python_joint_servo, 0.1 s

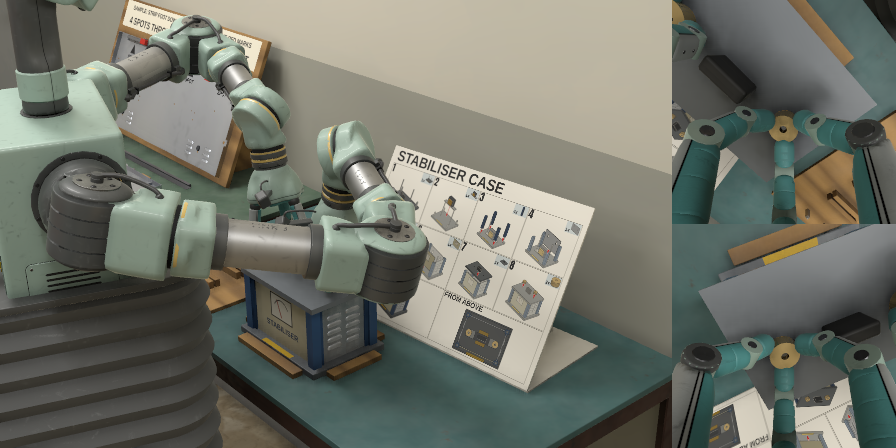R joints 77 19 -78 107 -131 109 171, 426 9 143, -7 20 -98, 51 85 14, 20, tips 0 -18 146, 16 10 146, -15 9 146. L joints 98 43 -106 131 -119 79 -111, 388 127 146, 7 -20 -98, -100 -4 -6, 19, tips 0 18 146, 16 -8 145, -15 -8 146. Torso joints 379. Base. Camera -61 -1397 909, 30 86 -41, 94 -35 -3
right.servo_j([1.339, 0.335, -1.358, 1.872, -2.281, 1.906, 2.993])
right.gripper.move(0.020)
right.move_thumb(0.000, -0.018, 0.146)
right.move_index(0.016, 0.010, 0.146)
right.move_middle(-0.015, 0.009, 0.146)
left.servo_j([1.714, 0.744, -1.847, 2.287, -2.071, 1.381, -1.943])
left.gripper.move(0.019)
left.move_thumb(0.000, 0.018, 0.146)
left.move_index(0.016, -0.008, 0.145)
left.move_middle(-0.015, -0.008, 0.146)
torso.move(0.379)
base.move(0.000, 0.000, 0.000)

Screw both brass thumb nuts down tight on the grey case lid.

right.servo_j([1.339, 0.333, -1.359, 1.871, -2.278, 1.905, 2.987])
right.gripper.move(0.006)
right.move_thumb(0.000, -0.010, 0.143)
right.move_index(0.007, 0.006, 0.142)
right.move_middle(-0.006, 0.001, 0.141)
left.servo_j([1.782, 0.723, -1.941, 2.290, -2.043, 1.296, -2.530])
left.gripper.move(0.004)
left.move_thumb(0.000, 0.009, 0.142)
left.move_index(0.008, -0.003, 0.142)
left.move_middle(-0.005, -0.003, 0.141)
